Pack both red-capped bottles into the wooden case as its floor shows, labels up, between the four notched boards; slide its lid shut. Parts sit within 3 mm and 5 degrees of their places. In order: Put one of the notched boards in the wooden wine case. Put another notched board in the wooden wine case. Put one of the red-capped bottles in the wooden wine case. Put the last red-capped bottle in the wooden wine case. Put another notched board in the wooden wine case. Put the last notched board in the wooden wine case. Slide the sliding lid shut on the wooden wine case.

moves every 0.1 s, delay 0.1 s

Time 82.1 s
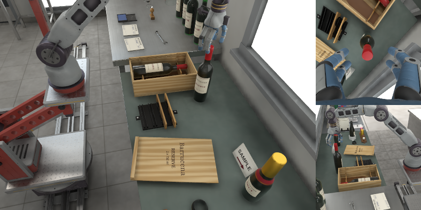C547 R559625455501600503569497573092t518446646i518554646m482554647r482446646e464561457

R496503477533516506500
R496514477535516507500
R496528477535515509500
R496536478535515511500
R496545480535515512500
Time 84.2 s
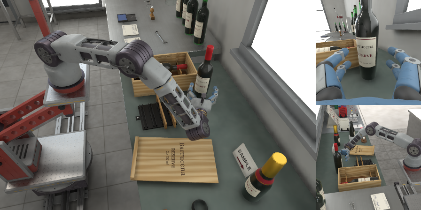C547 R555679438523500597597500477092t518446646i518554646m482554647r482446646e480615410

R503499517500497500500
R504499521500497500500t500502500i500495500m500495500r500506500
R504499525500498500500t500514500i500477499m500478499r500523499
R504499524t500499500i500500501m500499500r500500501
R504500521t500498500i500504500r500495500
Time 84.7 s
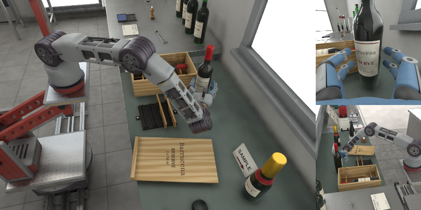C547 R557679449519500598598500481067t518456647i518540646m482540647r482461646e482614415

R503501515i500511500m500511500r500488500
R501501508t500498500
R500500502i500502500m500502500r500498500
hold
hold
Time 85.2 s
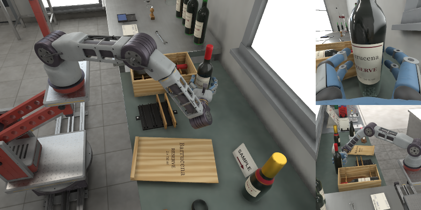C547 R558679454519500598598500481082t518451647i518549647m482550647r482451647e483613419

hold
hold
hold
hold
hold
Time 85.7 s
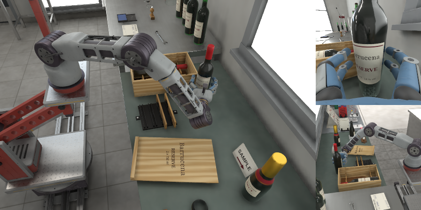C547 R558679454519500598598500481082t518451647i518549647m482549647r482451647e483613419

hold
Rt500502500i500499500m500499500r500501500
Rt500506500i500495500m500495500r500505500
hold
Rt500503500i500495500m500495500r500505500
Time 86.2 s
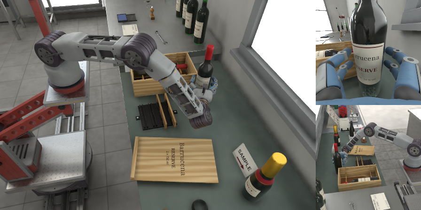C547 R558679454519500598598500481077t518454647i518547647m482547647r482453647e483613419

Rt500501500i500495500m500495500r500505500
Rt500501500i500500499m500499500r500505500
Rt500503500i500501500m500501500r500505500
Rt500505500i500501500m500501500r500505500
Rt500505500r500499500
Rt500505500r500499500
Rt500512498i500481498m500480498r500519497
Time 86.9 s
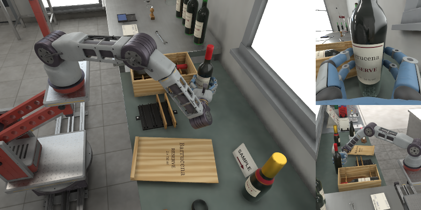C547 R558679454519500598598500481070t518460647i518546647m482546647r482459647e483613419

Rt500526493i500459490m500459490r500540488
R500499500t500539486i500444478m500443478r500554476
R500493500i500445479r500553477
R500485500m500445479
R498473502495497500500t500537487r500551478
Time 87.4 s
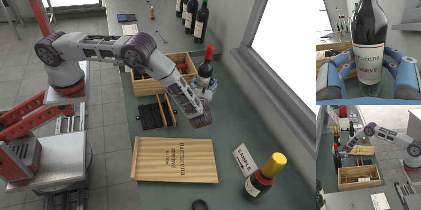C547 R558678454519500598598501481065t518462646i518543646m482543646r482462646e483612419

R495466504489494499500
R492470508482491499500
R489480510476488499500
R488486512473487498500
R488488512473486497500
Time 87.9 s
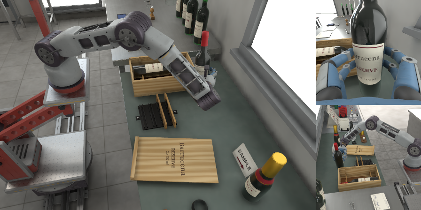C547 R553667458503534594600496498065t518462646i518543646m482543646r482462646e478591426

R487488512473486496500
R487488512473485495500
R487487512473485494500
R488489513473485494500
R487489514474484493500
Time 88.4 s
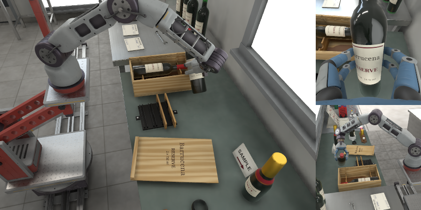C547 R546664463487572569597493525065t518462646i518543646m482543646r482462646e473577438

R487489514475483493500
R486489513476482492500
R486489514476482492500
R486490514477481492500
R486490515478480491500
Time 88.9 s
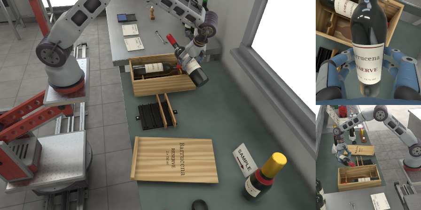C547 R539661469484595525583499555065t518462646i518543646m482543646r482462646e465562455

R485490514479479491500
R484490514479478491500
R485491514480477492500
R485491514482476492500
R484491513483475492500
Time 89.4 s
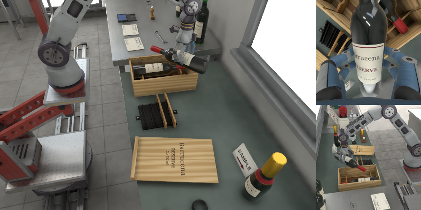C547 R532658475498599484556514582065t518462646i518543646m482543647r482462646e453552470

R483491513484475492500
R483492514485474492500
R483492513486473493500
R483494512487474493500
R485498511489476494500
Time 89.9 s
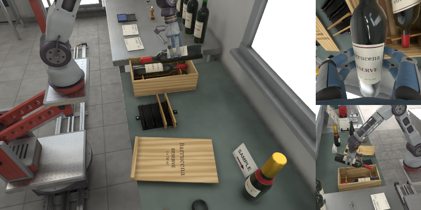C547 R525655481524590463517534593065t518463646i518543646m482543646r482463646e439544478

R489504508493482496500
R494509504497491498500
R498507501499497499500
hold
R499496500
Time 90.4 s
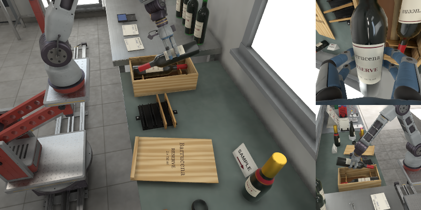C547 R522659484537585462499541591065t518463646i518543646m482543646r482463646e434542480

R499496500500500500500
hold
hold
R500499499502499500500
R501503498505498500500
R501512497505498500500
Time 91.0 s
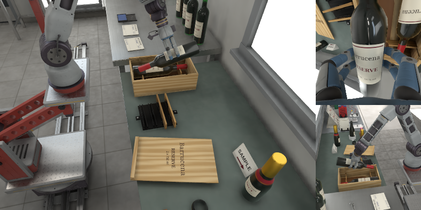C547 R522659483537586464497540592065t518463646i518543646m482543646r482463646e434542480

R501521498504499500500
R500528499
R500530500
R499525501
R499518500
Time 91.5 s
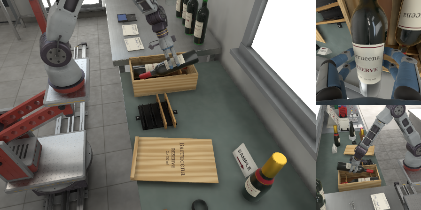C547 R523674482537587469496535593065t518463646i518543646m482543647r482463646e441546480

R498510500
R499507500
R499504501
R500503501
hold
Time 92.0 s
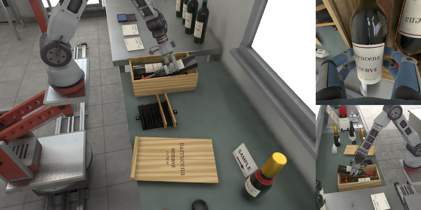C547 R523680482537587469496535593065t518463646i518543646m482543647r482463646e446549482

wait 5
Rt500530491i499453485m499453484r499544484
Rt500523495i499462491m499462491r499535490
Rt500516497i499473495m499473495r499525495
Rt500509499i499483498m499483498r499515498
Rt500506500i499487499m499487499r499511499
Rt500505500i499490500m499490499r499508499
Rt500504500i499492500m499492499r499506499
R502498501t500503500i499494500m499494500r499505500
R506497502t500502500i499495500m499495500r499504500
R514495503499500500500i499496500m499496500r499503500
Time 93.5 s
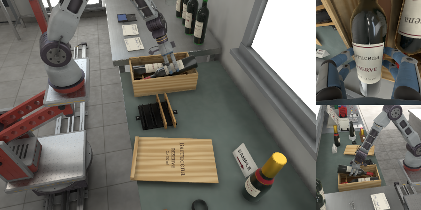C547 R523680483537587469496535593068t518460647i518545647m482545647r482461647e446549482

R521493504498501500500t500501500i499497500r499503500
R526493506497501500500i499497500m500497500r499502500
R529492507497501499500i499497500r499502500
R528493506497501499500i499498500m500498500
R524494505497501500500i499498500
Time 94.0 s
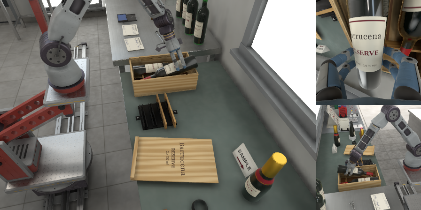C547 R533676485537586465497539592069t519460647i518544647m482544647r482460647e450553484

R517496504
R511498503499500500500
hold
R502501501
hold
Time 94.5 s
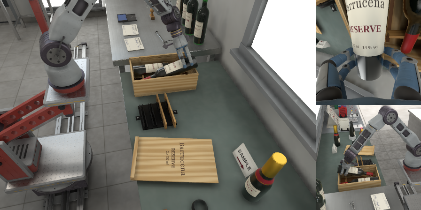C547 R541674486536585462498541591069t519459647i518545647m482545647r482459647e454556485

hold
Rt500501500i499499500
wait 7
Rt500511499i500485499m500485499r499515498
Rt500524494i500466493m500466493r500534491
Rt500537488i500448482m500448482r500551479
Rt500539486i500446479m500445479r500553477
R500500499504499500500t500537487m500445478
R499499498508498500500i500445479
R496500496509498501500
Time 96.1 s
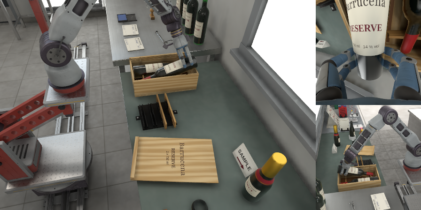C547 R541674486537586464498540592065t519462646i518543646m482543647r482462646e453555485

R493501496507498501500
R489503497504499500500
R488505498502500500500
R492510499500500504500
R498514500499500507500
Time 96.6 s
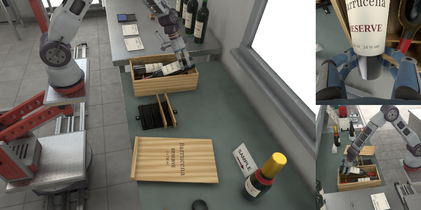C547 R537676485537589473494531595065t519463646i518543646m482543647r482463646e451552481

R502519500499501509500
R503521500498501510500
R505521501498501510500
R504520502498500510500
R503517501499500508500
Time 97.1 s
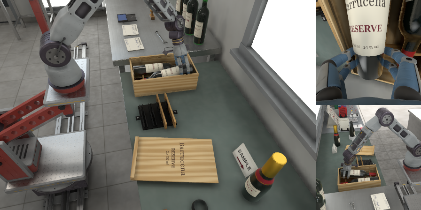C547 R537687485521593470489532594065t519463646i518543646m482543647r482463646e460561483

R502513501500500506500
R503510500500501505500
R502509501499501504500
R502508500500501503500
R502505500500501502500
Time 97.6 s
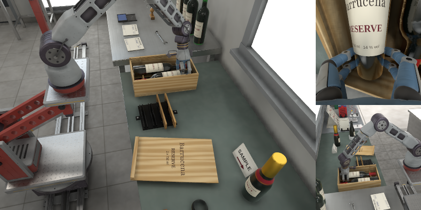C547 R538695485508594468484533593065t519463646i518543646m482543647r482463647e467570485

R502504500
hold
hold
hold
hold
R502503499503501500500
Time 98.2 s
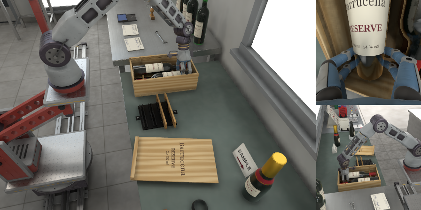C547 R539695485506594468484533593065t519462646i518543646m482543646r482463646e469571485

R502503499504501500500
hold
hold
R502506499502500501500t500528492i500457487m500456487r500540486
Rt500510499i500484499m500484499r500515498
Rt500499500i500500501m500500501r500500501
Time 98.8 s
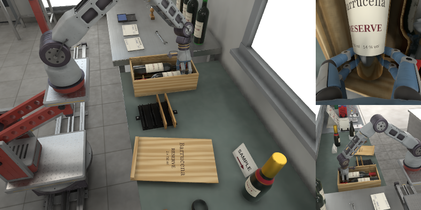C547 R539695485506595469484531594065t519462646i518543646m482543646r482463647e469571485

R502505499i500501500m500501500r500499500
Rm500501500
Rt500501500i500501500m500501500
Rt500499500i500503500m500502500r500497500
Rt500495500i500505500m500505500r500493500
Rt500494500i500504500m500504500r500492500
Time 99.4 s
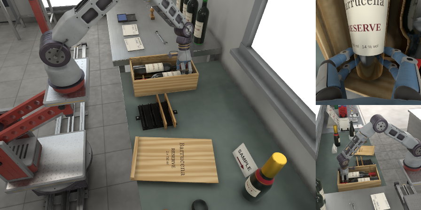C547 R539695486506595469484531594071t519459646i518546647m482546647r482461647e469571485

Ri500501500m500502500r500491500
R501503498t500499500i500498500m500499500r500491499
R501498499i500497500m500497500r500491499
R500491501i500497500r500490499
R499480504m500497500r500490499
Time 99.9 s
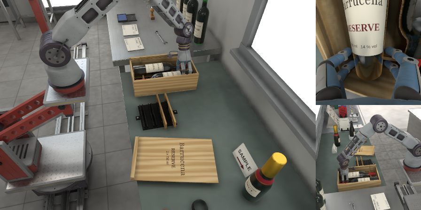C547 R539695486506595470484531594078t519454646i518547647m482548647r482458647e469571485

R498471506r500490499
R498466506r500492499
R498466504r500499500
R499472502r500505501
R500481501r500506501
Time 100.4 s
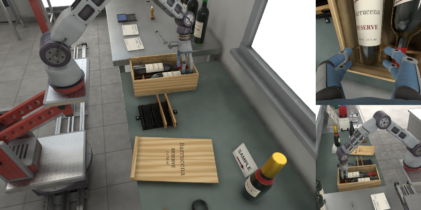C547 R538681488505596471484530594076t519454646i518546647m482546647r482448646e463564484

R500491501
Rr500503500
hold
hold
R500494500
R500486500
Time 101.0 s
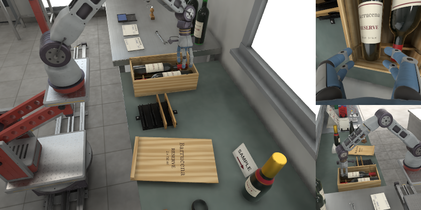C547 R538676489505596471484529594076t519454646i518546647m482546647r482454647e461562484

R500472500
R500462500
R500456500
R500458500
R501468500
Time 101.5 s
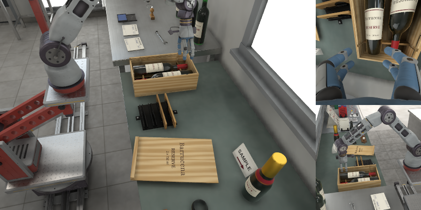C547 R538661489505596471484529594076t519454646i518546647m482546647r482454647e455556482

R500480499
R500491500
R500497500
hold
hold
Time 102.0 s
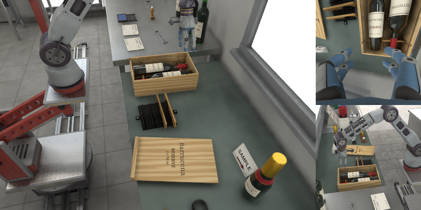C547 R538651489505596471484529594076t519454646i518546647m482546647r482454647e452553481

B500501500
B500509500
B500523500
B500539501
B500551501
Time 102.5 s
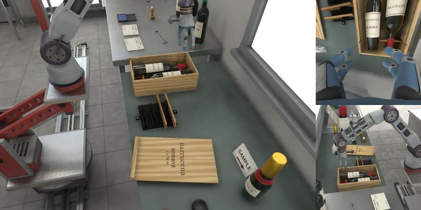C547 R537651494505596471484529594076t519454646i518546647m482546647r482454647e452553484

B500557501
B499556501
B499550501
B500539501
B500523501
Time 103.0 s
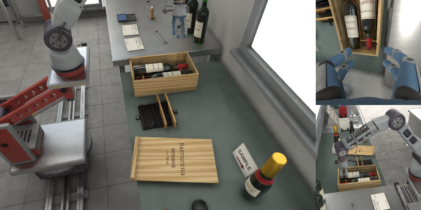C547 R532651523505596471484530594076t519454646i518546647m482546647r482454647e446553512

hold
hold
hold
hold
hold
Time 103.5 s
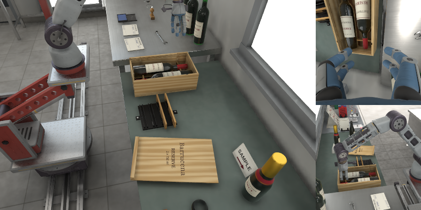C547 R531651526505596471483530594076t519454646i518546647m482546647r482454647e445553518

R500501497500504499500i500499500r500501500
R499502493501509497500t500504500i500496500m500496500r500505500
R498505486502517495500t500508500i500492500m500492500r500508500
R498506480503524493500t500511500i500490500m500489500r500511500
R498508474504531492500t500511500i500488500m500488500r500511500
